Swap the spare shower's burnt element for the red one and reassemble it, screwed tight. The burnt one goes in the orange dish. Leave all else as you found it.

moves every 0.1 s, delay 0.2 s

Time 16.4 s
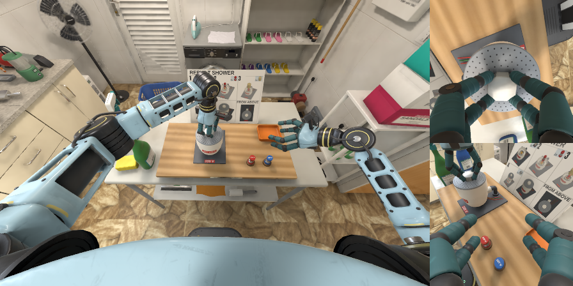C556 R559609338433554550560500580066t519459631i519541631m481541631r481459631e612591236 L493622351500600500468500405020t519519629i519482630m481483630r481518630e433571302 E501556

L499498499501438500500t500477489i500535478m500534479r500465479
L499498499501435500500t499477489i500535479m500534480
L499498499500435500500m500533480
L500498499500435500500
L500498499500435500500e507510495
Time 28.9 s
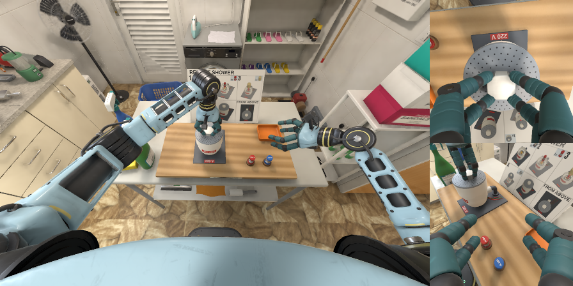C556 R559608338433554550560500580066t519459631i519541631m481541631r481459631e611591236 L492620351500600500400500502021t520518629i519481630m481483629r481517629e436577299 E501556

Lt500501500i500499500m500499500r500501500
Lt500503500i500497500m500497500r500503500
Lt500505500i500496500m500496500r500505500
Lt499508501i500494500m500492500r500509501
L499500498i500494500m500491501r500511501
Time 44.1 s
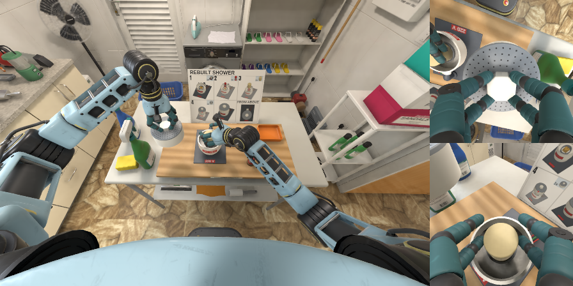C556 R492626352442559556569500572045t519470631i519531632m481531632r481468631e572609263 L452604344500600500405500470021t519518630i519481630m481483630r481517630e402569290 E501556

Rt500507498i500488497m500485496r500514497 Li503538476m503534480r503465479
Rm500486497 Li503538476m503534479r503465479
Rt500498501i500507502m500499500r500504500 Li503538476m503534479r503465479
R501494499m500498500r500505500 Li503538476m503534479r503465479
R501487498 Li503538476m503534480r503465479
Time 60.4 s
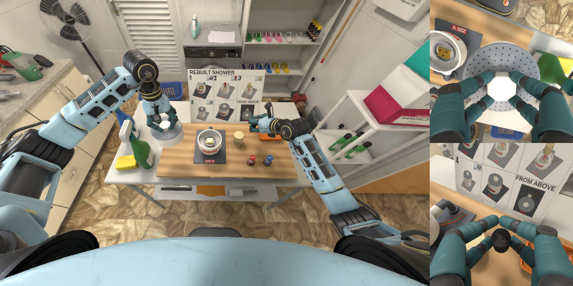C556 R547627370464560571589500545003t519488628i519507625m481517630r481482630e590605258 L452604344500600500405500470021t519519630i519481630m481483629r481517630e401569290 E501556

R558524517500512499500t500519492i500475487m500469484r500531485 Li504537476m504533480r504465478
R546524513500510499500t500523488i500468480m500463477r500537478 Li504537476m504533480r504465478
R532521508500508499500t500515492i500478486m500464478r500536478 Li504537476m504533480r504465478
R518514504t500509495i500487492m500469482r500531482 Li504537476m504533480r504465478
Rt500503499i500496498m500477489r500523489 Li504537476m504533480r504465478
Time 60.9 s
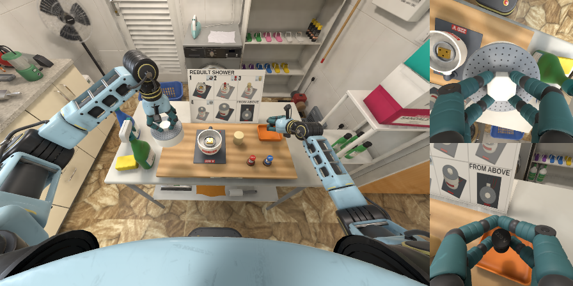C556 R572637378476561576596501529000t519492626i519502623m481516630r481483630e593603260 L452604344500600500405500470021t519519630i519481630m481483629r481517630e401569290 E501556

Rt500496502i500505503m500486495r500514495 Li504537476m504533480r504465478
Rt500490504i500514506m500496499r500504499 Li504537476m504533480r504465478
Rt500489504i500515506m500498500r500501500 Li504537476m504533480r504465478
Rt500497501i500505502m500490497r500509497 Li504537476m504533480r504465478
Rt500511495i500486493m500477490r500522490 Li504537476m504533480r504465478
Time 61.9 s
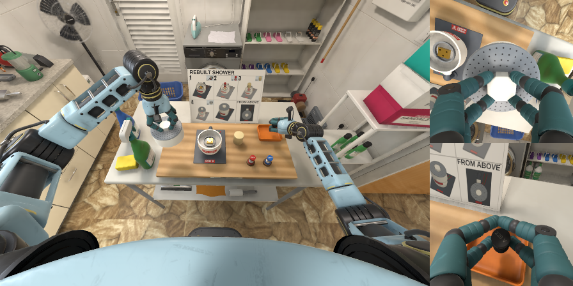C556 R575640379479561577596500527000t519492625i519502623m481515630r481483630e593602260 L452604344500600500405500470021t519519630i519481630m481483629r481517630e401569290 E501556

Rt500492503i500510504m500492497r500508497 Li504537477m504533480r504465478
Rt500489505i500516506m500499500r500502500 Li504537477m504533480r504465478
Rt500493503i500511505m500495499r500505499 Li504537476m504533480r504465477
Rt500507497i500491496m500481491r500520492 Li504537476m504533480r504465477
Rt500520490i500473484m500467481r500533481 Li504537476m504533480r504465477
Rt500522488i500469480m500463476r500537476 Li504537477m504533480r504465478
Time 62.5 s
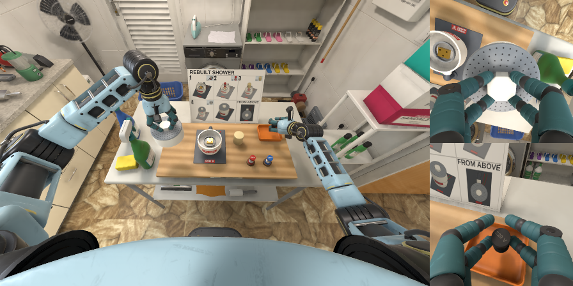C556 R575640379479561577596500527016t519482630i519514628m481517631r481481631e593603260 L452604344500600500405500470021t519519630i519481630m481483629r481517630e401569290 E501556

Rt500513493i500481487m500465478r500535478 Li504537477m504533480r504465478
Rt500507497i500489494m500470484r500530484 Li504537476m504533480r504465477
Rt500501500i500497499m500478490r500521490 Li504537476m504533480r504465477
Rt500495502i500506503m500488495r500512495 Li504537476m504533480r504465477
Rt500489504i500515506m500497499r500502499 Li504537476m504533480r504465477
Rt500490504i500515506m500498500r500502500 Li504537476m504533480r504465477
Rt500500501i500501501m500488496r500512496 Li504537476m504533480r504465477
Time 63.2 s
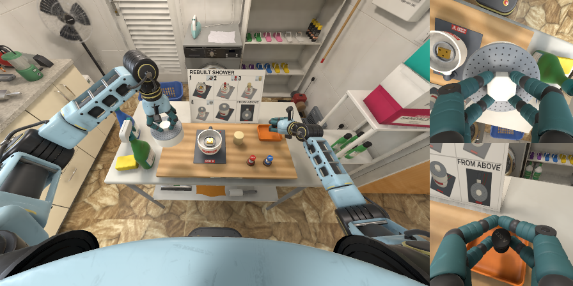C556 R575640379479561577596500527000t519491626i519503624m481516630r481483630e593603260 L452604344500600500405500470021t519519630i519481630m481483629r481517630e401569290 E501556

Rt500514494i500481490m500474487r500527488 Lt498478490i504537476m504533480r504465477
Rt500524487i500467478m500463476r500538476 Li504537476m504533480r504465477
Rt500518490i500474483m500464477r500536478 Li504537476m504533480r504465477
Rt500509495i500486491m500468481r500533481 Li504537476m504533479r504465477
R499501498t500503499i500495497m500476488r500524488 Li504537476m504533479r504465477
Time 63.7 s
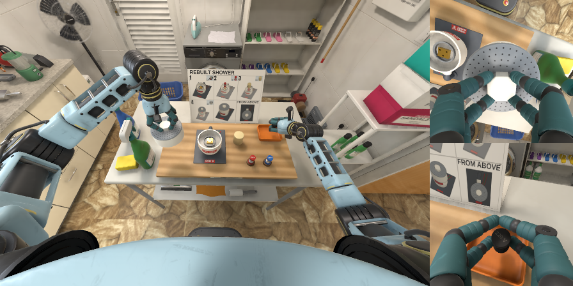C556 R575640379479561577596500527000t519491627i519504625m481516630r481483630e593603260 L452604344500600500405500470021t519519630i519481630m481483630r481517630e401569290 E501556

R499504498t500497502i500503502m500484494r500516494 Li504537476m504533480r504465477
R499509499t500491504i500512505m500494498r500506498 Li504537476m504533480r504465477
R500513499t500489504i500516506m500498500r500501500 Li504537476m504533479r504465477
R500514499t500496501i500506502m500491496r500509496 Li504537476m504533479r504465477
R500514498t500509496i500488494m500478490r500522490 Li504537476m504533480r504465477
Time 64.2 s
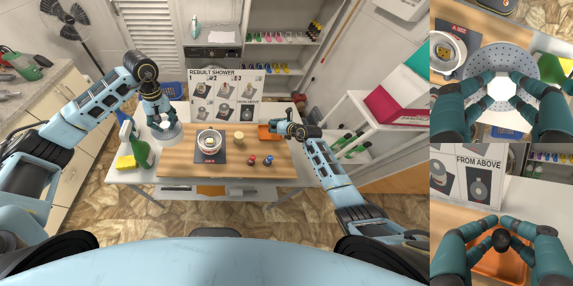C556 R575642379479561577596500527005t519486629i519508626m481517631r481482630e592603260 L452604344500600500405500470021t519519630i519481630m481483630r481517630e401569290 E501556

R500510498t500521490i500472484m500466480r500534481 Li504537476m504533480r504465477
R500507499t500520489i500472482m500464477r500537478 Li504537476m504533480r504465477
Rt500510495i500485490m500469482r500531483 Li504537476m504533479r504465477
Rt500496501i500504501m500487494r500514494 Li504537476m504533479r504465477
Rt500482505i500522507m500505500r500496500 Li504537476m504533480r504465477
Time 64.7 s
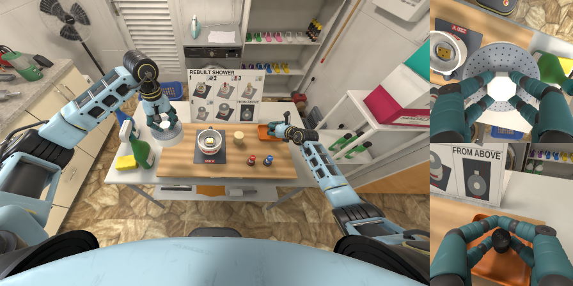C556 R575647379479561577596500527000t519492626i519502623m481516630r481483630e591603261 L452604344500600500405500470021t519519630i519481630m481483630r481517630e401569290 E501556

Rt500479505i500527508m500510501r500491501 Li504537476m504533480r504465477
Rt500484504i500522506m500511501r500490501 Li504537476m504533480r504465477
Rt500494501m500508501r500492501 Li504537476m504533480r504465477
Ri500504501m500503501r500497501 Li504537476m504533480r504465477
Rt500501500i500501500 Li504537476m504533480r504465477
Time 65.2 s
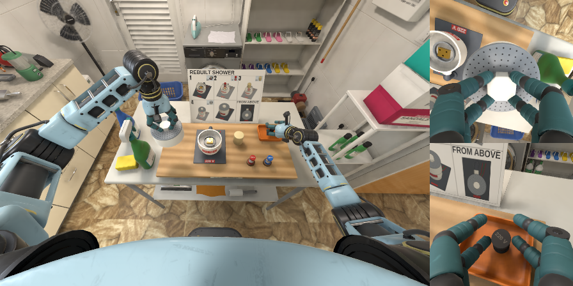C556 R575647379479561577596500527037t519472631i519526630m481525631r481475631e591603261 L452604344500600500405500470021t519519630i519481630m481483630r481517630e401569290 E501556

R500496498i500499500m500499500 Li504537476m504533480r504465477
R500491498i500499500 Li504537476m504533480r504465477
R500482498t500501500 Li504537476m504533480r504465477
R499473498 Li504537476m504533480r504465477
R495469492500498500500t500501500i500499501 Li504537476m504533480r504465477
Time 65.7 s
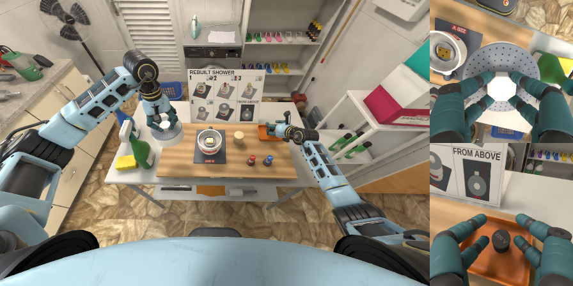C556 R575645379479561576596500527038t519473631i519527631m481526631r481474632e592603261 L452604344500600500405500470021t519519630i519481630m481483630r481517630e401569290 E501556

R488469484500494500500e509498490 Li504537476m504533480r504465477
R479476471500490500500i500499500 Li504537476m504533480r504465477
R471485459499485499500 Li504537476m504533480r504465477
R465494449499482499500 Li504537476m504533480r504465477
R461499445498481500500 Li504537476m504533480r504465477
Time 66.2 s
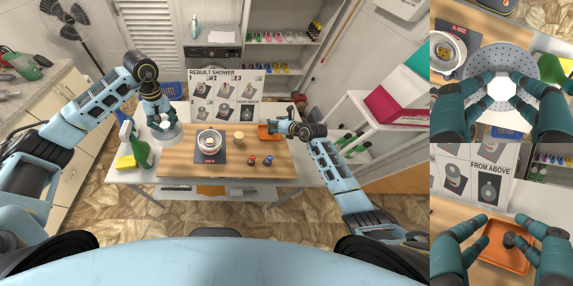C556 R571634374475561575595500532036t519474631i519526631m481526631r481474632e595602257 L452604344500600500405500470021t519519630i519481630m481483630r481517630e401569290 E501556

R460503444498480500500 Li504537476m504533480r504465477
R460506445498480500500e512493473 Li504537476m504533480r504465477
R461509446498480500500 Li504537476m504533480r504465477
R463512449498481500500 Li504537476m504533480r504465477
R469513457498484500500 Li504537476m504533480r504465477
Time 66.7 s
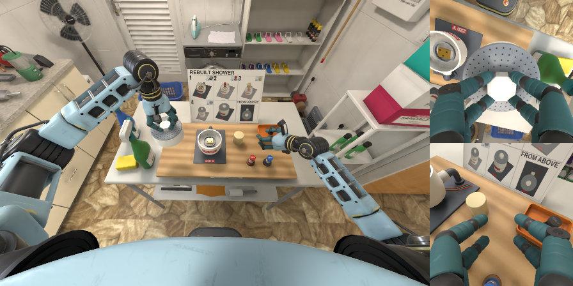C556 R556634352458563565583499555036t519474631i519526631m481526631r481474632e603600243 L452604344500600500405500470021t519519630i519481630m481483630r481517630e401569290 E501556

R478512468498488500500 Li504537476m504533480r504465477
R487508481499493500500 Li504537476m504533480r504465477
R494504491 Li504537476m504533480r504465477
R497501496 Li504537476m504533480r504465477
Li504537476m504533480r504465477
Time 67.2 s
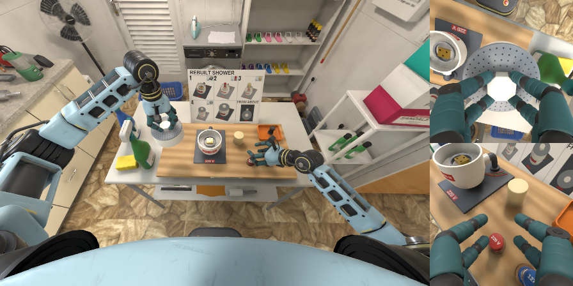C556 R544639335446564554570500571036t519474631i519526631m481526631r481474632e606597237 L452604345500600500405500470021t519519630i519481630m481483630r481517630e401569290 E501556

Li504537476m504533480r504465477
Li504537476m504533480r504465477
R499498499 Li504537476m504533480r504465477
R497497498 Li504537476m504533480r504465477
R495498498 Li504537476m504533480r504465477
R494501497 Li504537476m504533480r504465477
R495503498500499500500 Li504537476m504533480r504465477
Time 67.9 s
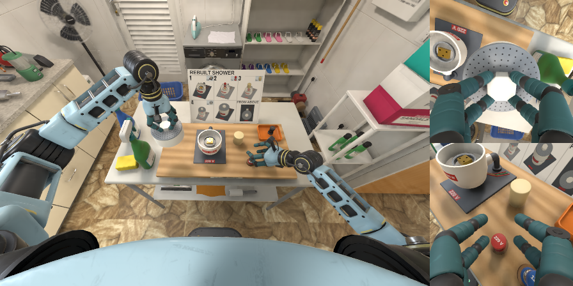C556 R543639335445564553570500572036t519474631i519526631m481526631r481474632e606597236 L452604344500600500405500470021t519519630i519481630m481483630r481517630e401569290 E501556

R497502498 Li504537476m504533480r504465477
Li504537476m504533480r504465477
Li504537476m504533480r504465477
Li504537476m504533480r504465477
Li504537476m504533480r504465477
R500502499 Li504537476m504533480r504465477
R500505499 Li504537476m504533480r504465477
R500509499 Li504537476m504533480r504465477
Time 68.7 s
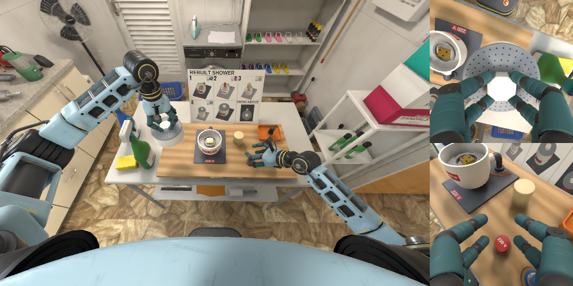C556 R541639334445564553569500572036t519474631i519526631m481526631r481474632e605598236 L452604344500600500405500470021t519519630i519481630m481483630r481517630e401569290 E501556

R501514499 Li504537476m504533480r504465477
R501516499 Li504537476m504533480r504465477
R500517499 Li504537476m504533480r504465477
R499514499 Li504537476m504533480r504465477
R500510499 Li504537476m504533480r504465477
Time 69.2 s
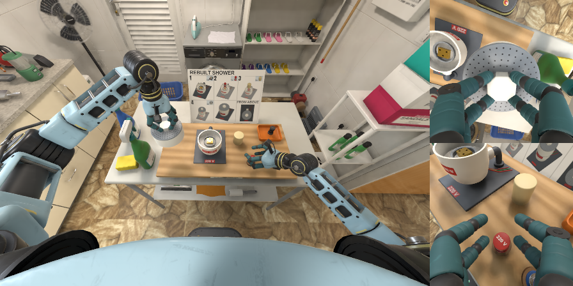C556 R542643335445564553569500572036t519474631i519526631m481526631r481474632e604599236 L452604344500600500405500470021t519519630i519481630m481483630r481517630e401569290 E501556

Li504537476m504533480r504465477
R500502499 Li504537476m504533480r504465477
Li504537476m504533480r504465477
Rt500508500i500492500m500495500r500506500 Li504537476m504533480r504465477
Rt500510500i500490500 Li504537476m504533480r504465477
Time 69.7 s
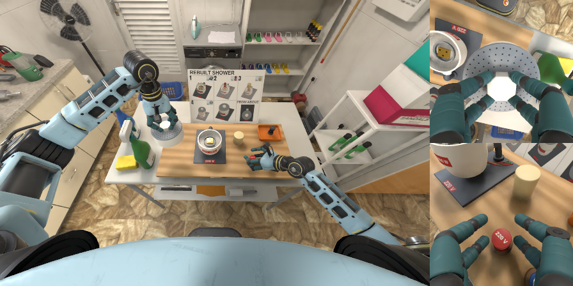C556 R542648334445564553569500572036t519474631i519526631m481526631r481474632e603600237 L452604344500600500405500470021t519519630i519481630m481483630r481517630e401569290 E501556

Rt500505500i500495500m500495500r500506499 Li504537476m504533480r504465477
Rt500504500i500495500m500495500r500506500 Li504537476m504533480r504465477
Rm500495500r500505500 Li504537476m504533480r504465477
Rm500497499r500503499 Li504537476m504533480r504465477
Rt500506498i500491497m500491497r500509497 Li504537476m504533480r504465477
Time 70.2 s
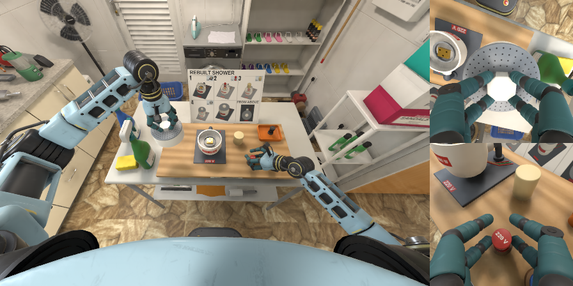C556 R541648335445564553569500572021t519482631i519518631m481521631r481480631e603600237 L452604344500600500405500470021t519519630i519481630m481483630r481517630e401569290 E501556

Rt500501500i500499500m500498500r500502500 Li504537476m504533480r504465477
R500498498t500499500m500497500r500502500 Li504537476m504533480r504465477
R500494498i500504501r500502500 Li504537476m504533480r504465477
R499488499m500496500 Li504537476m504533480r504465477
R497477500m500495499r500504499e501500501 Li504537476m504533480r504465477
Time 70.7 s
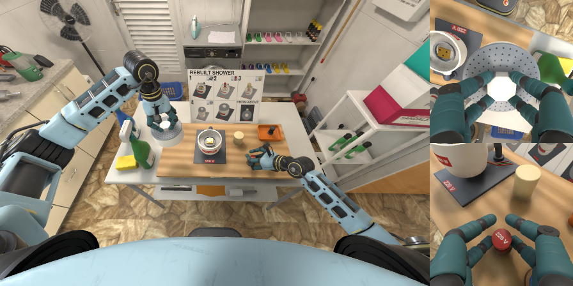C556 R541648335445564553569500572012t519485631i519514630m481519631r481482632e603600237 L452604344500600500405500470021t519519630i519481630m481483630r481517630e401569290 E501556

R492467502 Li504537476m504533480r504465477
R482459506m500495499 Li504537476m504533480r504465477
R469456510r500505499 Li504537476m504533480r504465477
R456459515m500494499 Li504537476m504533480r504465477
R447465518r500506498 Li504537476m504533480r504465477
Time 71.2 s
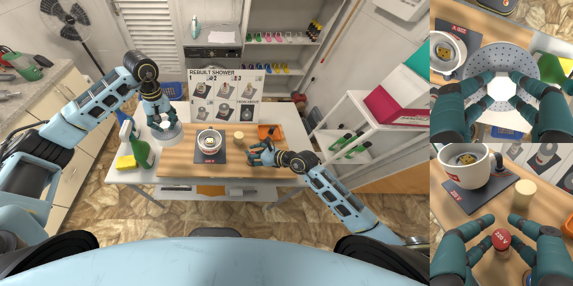C556 R539638335445565553569500572016t519484631i519516631m481518632r481482632e604599238 L452604344500600500405500470021t519519630i519481630m481483630r481517630e401569290 E501556

R441471521m500494498e457520541 Li504537476m504533480r504465477
R439475521m500494498r500507498e452517542 Li504537476m504533480r504465477
R437479521e449513542 Li504537476m504533480r504465477
R438485521m500493497r500507498e450507540 Li504537476m504533480r504465477
R442492519 Li504537476m504533480r504465477
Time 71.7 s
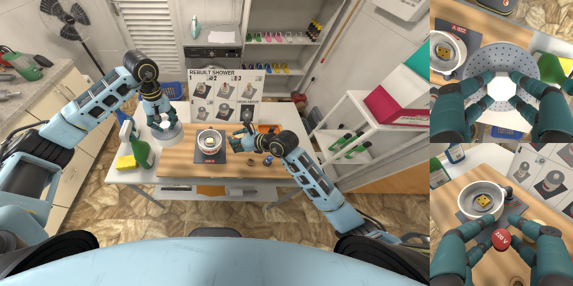C556 R517624343445565553569500572017t519484631i519516631m481518632r481482632e590607253 L452604344500600500405500470021t519519630i519481630m481483630r481517630e402569290 E501556

R450500516r500508498 Li504537476m504533480r504465477
R466510511 Li504537476m504533480r504465477
R481516506m500492497 Li504537476m504533480r504465477
R493516501r500509497 Li504537476m504533480r504465477
R498512499 Li504537476m504533480r504465477
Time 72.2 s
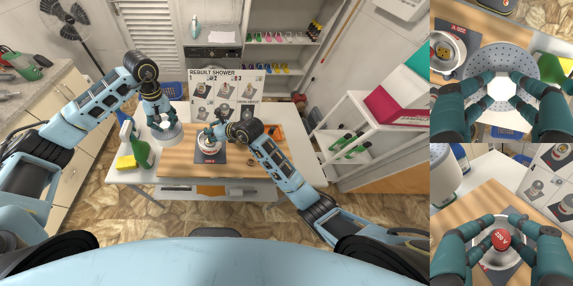C556 R494621351445565552569500572017t519484631i519516631m481518631r481482632e572608266 L452604344500600500405500470021t519519630i519481630m481483630r481517630e402569290 E501556

R501507498 Li504537476m504533480r504465477
Rm500491497 Li504537476m504533480r504465477
R501501499500501500500r500510497 Li504537476m504533480r504465477
Li504537476m504533480r504465477
Rm500490497 Li504537476m504533480r504465477
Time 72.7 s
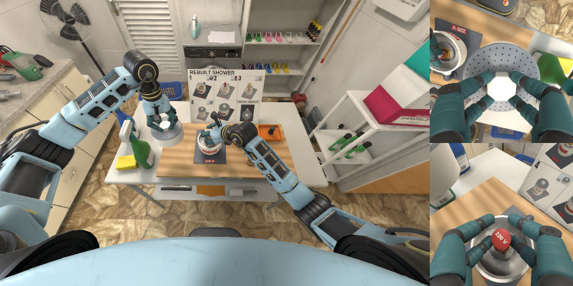C556 R492626352445564553569500572017t519484631i519516631m481517631r481482632e570609266 L452604344500600500405500470021t519519630i519481630m481483630r481517630e402569290 E501556

Rr500510496 Li504537476m504533480r504465477
Li504537476m504533480r504465477
Rr500511496 Li504537476m504533480r504465477
R502500499m500489496 Li504537476m504533480r504465477
Li504537476m504533480r504465477
